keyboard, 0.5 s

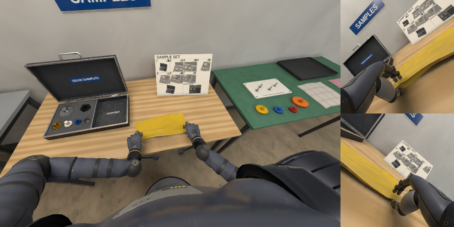R 103 661 339, -10 88 47, -18 -48 86, 21, tips 15 29 123, 24 64 127, 7 67 126, -10 41 62, -22 40 55. L -183 660 279, -10 88 47, 18 48 -86, 21, tips 16 -28 123, 25 -64 126, 7 -64 125, -10 -40 62, -21 -39 56. Base. Head -13 54. Camera 683, 0 81 58, 100 0 0

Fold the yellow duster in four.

R> z32 thumb 0 -9 0 index -2 2 -1 middle 0 3 -1 ring 0 0 3 little 1 0 2 L> z31 thumb -1 8 0 middle 0 -3 0 ring 0 0 2 little 0 0 3
